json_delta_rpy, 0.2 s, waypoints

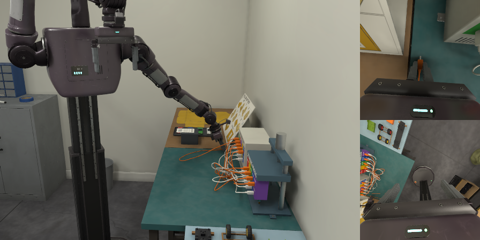R 442 36 591, 0 0 -100, 0 -100 0, 110. L 5 784 18, 21 35 -91, 86 -52 0, 13. Base. Camera 1366 -211 706, -85 44 -29, 45 89 0

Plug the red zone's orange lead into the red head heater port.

{"right": {"position": {"x": 0.1, "y": 0.1, "z": 0.1}}, "left": {"position": {"x": -0.9, "y": -2.5, "z": 16.3}, "rotation": {"roll": 0.1, "pitch": -0.1, "yaw": 0.0}, "grip": 0.00}}
